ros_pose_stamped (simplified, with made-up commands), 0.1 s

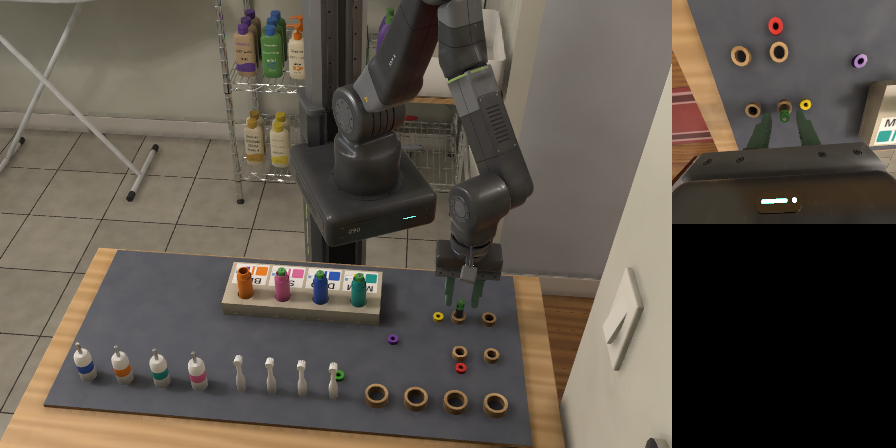R 490 16 63, 0 0 -100, -43 -90 0, 35. Base. Camera 1273 -495 1026, -72 25 -65, 33 94 0
pose: {position: {x: 0.4904, y: 0.0162, z: 0.0631}, orientation: {x: 0.976, y: -0.220, z: 0.001, w: 0.002}}
gripper: {position: 0.0355}
base: {forward: 0.0000, left: 0.0000, turn_left: 0.000}

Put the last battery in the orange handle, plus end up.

pose: {position: {x: 0.4905, y: 0.0158, z: 0.0629}, orientation: {x: 0.975, y: -0.220, z: 0.001, w: 0.002}}
gripper: {position: 0.0046}
base: {forward: 0.0001, left: -0.0002, turn_left: 0.000}
